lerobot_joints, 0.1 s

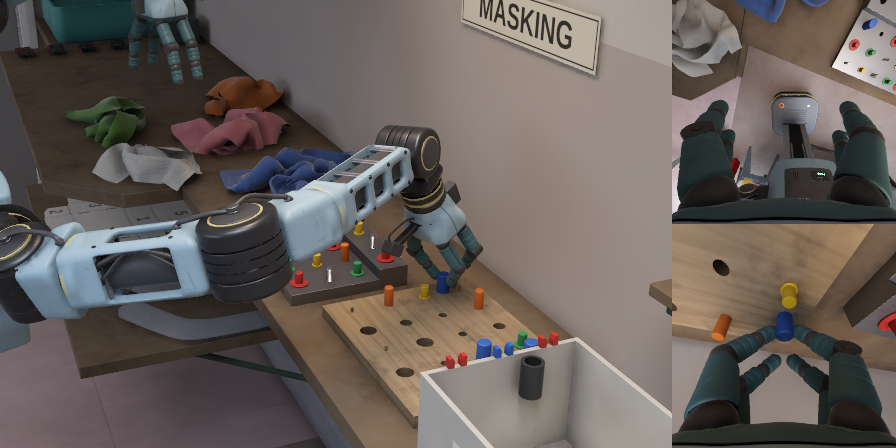R joints 114 60 -109 75 -86 70 105, 620 -414 52, 44 0 -90, 0 100 0, 14, tips 18 -14 130, 19 16 131, -19 10 129, -19 -11 129. L joints 148 5 -134 51 -27 107 -59, 486 103 272, 0 0 -100, 0 -100 0, 112, tips 19 66 131, 19 -66 131, -19 -66 131, -19 66 131. Torso joints 472. Base. Camera -342 -1242 667, 61 68 -40, 75 -67 0
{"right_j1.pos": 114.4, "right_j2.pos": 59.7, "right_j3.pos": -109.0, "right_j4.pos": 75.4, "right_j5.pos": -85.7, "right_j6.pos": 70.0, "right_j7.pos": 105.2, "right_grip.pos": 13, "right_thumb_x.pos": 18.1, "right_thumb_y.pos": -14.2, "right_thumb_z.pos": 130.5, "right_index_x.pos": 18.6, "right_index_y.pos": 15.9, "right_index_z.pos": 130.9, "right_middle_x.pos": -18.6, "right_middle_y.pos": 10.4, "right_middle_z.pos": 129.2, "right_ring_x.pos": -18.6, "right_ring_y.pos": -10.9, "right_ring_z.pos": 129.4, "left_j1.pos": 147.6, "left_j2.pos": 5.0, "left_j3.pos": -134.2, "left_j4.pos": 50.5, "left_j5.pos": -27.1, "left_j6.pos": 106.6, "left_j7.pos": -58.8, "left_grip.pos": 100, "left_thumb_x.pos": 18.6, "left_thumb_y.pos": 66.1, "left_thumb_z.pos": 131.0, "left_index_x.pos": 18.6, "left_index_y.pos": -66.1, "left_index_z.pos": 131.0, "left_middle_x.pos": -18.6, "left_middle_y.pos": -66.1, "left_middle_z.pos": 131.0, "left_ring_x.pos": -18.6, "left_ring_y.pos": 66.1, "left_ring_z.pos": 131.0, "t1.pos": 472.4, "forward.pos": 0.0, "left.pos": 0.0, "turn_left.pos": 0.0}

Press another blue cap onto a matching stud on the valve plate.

{"right_j1.pos": 114.3, "right_j2.pos": 59.7, "right_j3.pos": -109.0, "right_j4.pos": 75.4, "right_j5.pos": -85.7, "right_j6.pos": 69.8, "right_j7.pos": 105.1, "right_grip.pos": 0, "right_thumb_x.pos": 18.1, "right_thumb_y.pos": 5.9, "right_thumb_z.pos": 120.4, "right_index_x.pos": 18.6, "right_index_y.pos": -14.2, "right_index_z.pos": 114.5, "right_middle_x.pos": -18.6, "right_middle_y.pos": -14.5, "right_middle_z.pos": 114.0, "right_ring_x.pos": -18.6, "right_ring_y.pos": 14.1, "right_ring_z.pos": 114.1, "left_j1.pos": 147.5, "left_j2.pos": 4.9, "left_j3.pos": -134.2, "left_j4.pos": 50.4, "left_j5.pos": -27.1, "left_j6.pos": 106.7, "left_j7.pos": -58.8, "left_grip.pos": 100, "left_thumb_x.pos": 18.6, "left_thumb_y.pos": 66.1, "left_thumb_z.pos": 131.0, "left_index_x.pos": 18.6, "left_index_y.pos": -66.1, "left_index_z.pos": 131.0, "left_middle_x.pos": -18.6, "left_middle_y.pos": -66.1, "left_middle_z.pos": 131.0, "left_ring_x.pos": -18.6, "left_ring_y.pos": 66.1, "left_ring_z.pos": 131.0, "t1.pos": 472.4, "forward.pos": 0.0, "left.pos": 0.2, "turn_left.pos": 0.0}
